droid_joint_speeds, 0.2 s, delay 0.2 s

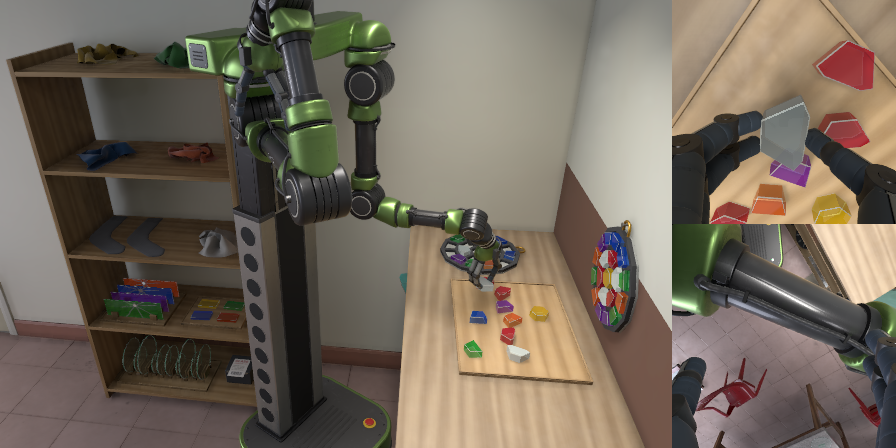R joints 29 79 129 20 115 -14, 232 -345 1566, 0 0 -100, 100 0 0, 126, tips 0 -75 146, 12 74 147, -12 74 147. L joints 14 -7 100 -33 -69 -122, 435 367 882, 0 0 -100, 40 92 0, 33, tips 0 25 145, 12 -25 147, -12 -25 147. Torso joints 763. Base. Camera 981 -1061 1855, -56 69 -46, 78 62 -2

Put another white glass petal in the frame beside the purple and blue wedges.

[0.00, 0.00, 0.00, 0.00, 0.00, 0.00, 0.00, 0.000, 0.000, 0.000, 0.000, 0.000, 0.000, 0.000, 0.000, 0.000, 0.61, 0.07, -0.03, 0.10, 0.07, -0.21, 0.86, 0.000, 0.000, 0.000, 0.000, 0.000, 0.000, 0.000, 0.000, 0.000, 0.000, 0.000, 0.000, 0.00]
